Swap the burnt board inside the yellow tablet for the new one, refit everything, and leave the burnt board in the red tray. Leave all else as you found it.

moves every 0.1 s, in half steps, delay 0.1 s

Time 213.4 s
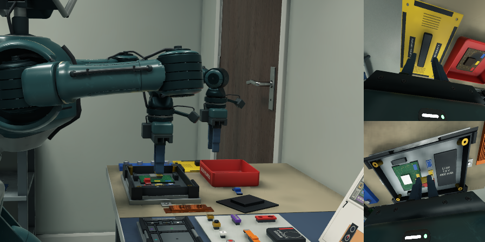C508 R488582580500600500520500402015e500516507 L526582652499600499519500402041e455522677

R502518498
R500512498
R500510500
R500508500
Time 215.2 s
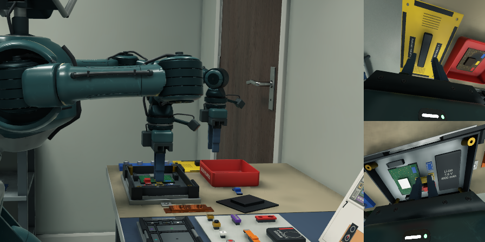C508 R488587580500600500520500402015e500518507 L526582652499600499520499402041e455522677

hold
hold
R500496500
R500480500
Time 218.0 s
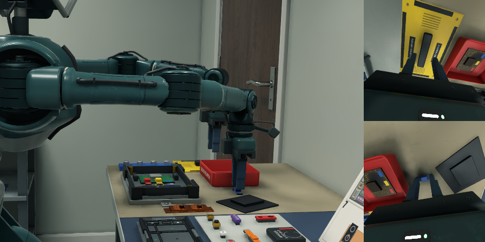C508 R538590582500600500520500402027e500525518 L526582652499600499519500402041e455522677

hold
R498502500
R500500500500500502480
R500500500
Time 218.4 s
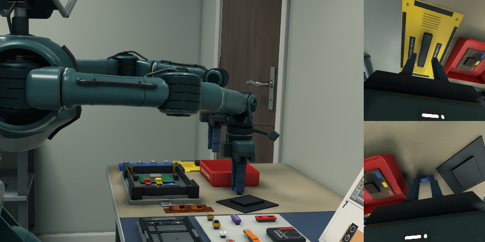C508 R538592582501600500520500402027e500526518 L526582652499600499519500402041e455522677

hold
hold
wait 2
R500498500
R500482500
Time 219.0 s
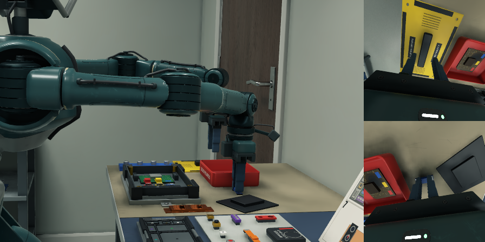C508 R538592582500600500520500402015e500527519 L526582652499600499519500402041e455522677

R498462500
R490442499
R476436500
R446448500e500460470
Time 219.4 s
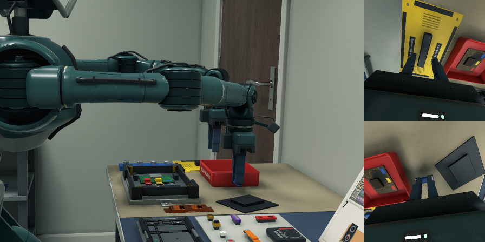C508 R537585582500600500520500402015e500523518 L526582652499600499519500402041e455522677

R416470500
R398488499500500500500
R394498500
R396500500
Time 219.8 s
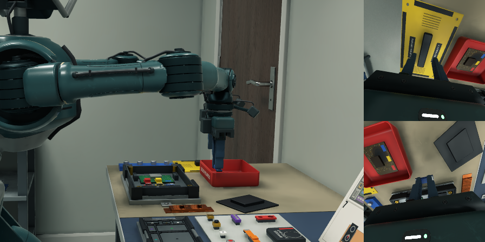C508 R522577582501600500520500402015e500516511 L526582652499600499519499402041e455522677

R400502501
R412506500
R428512499
R454518501
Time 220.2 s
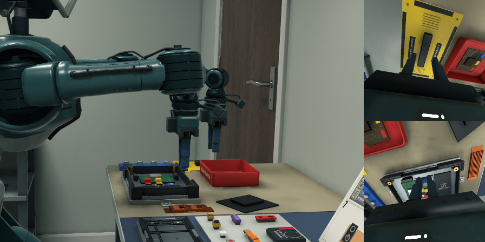C508 R502578582501600500520500402015e500515507 L526582652499600499520499402041e455522677

R476524500
R492518499
hold
hold
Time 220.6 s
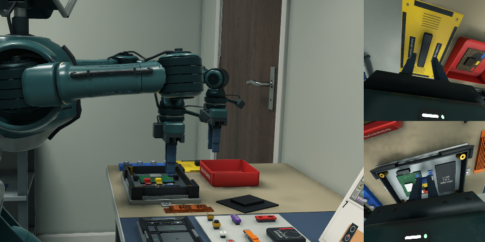C508 R495582582500600500520500402015e500517508 L526582652499600499519500402041e455522677

hold
R500508502
R500516502
R500518502
R500516500
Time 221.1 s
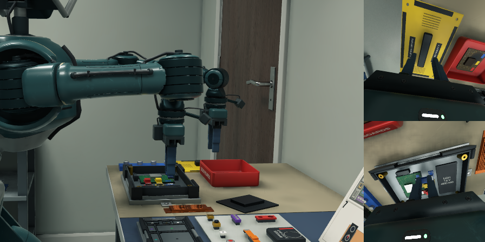C508 R495583582500600500520500402015e500518508 L526582652499600499519500402041e455522677

R500512500
R500508500
R500508500502500498500
R500510500
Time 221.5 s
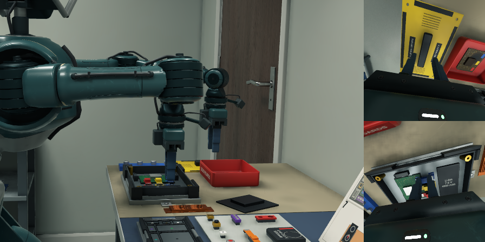C508 R495586582500600500520500402015e500519508 L526582652499600499519500402041e455522677

R500514500
R500518500
hold
hold
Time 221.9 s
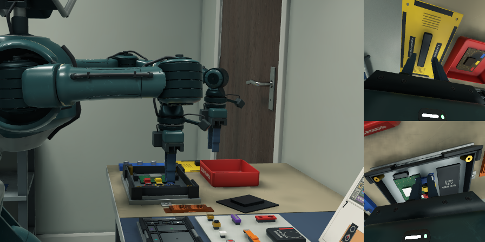C508 R495587582501600500520500402015e500520508 L526582652500600499519500402041e455522676

R500510502
R500502502
hold
R500502502500500500500
hold
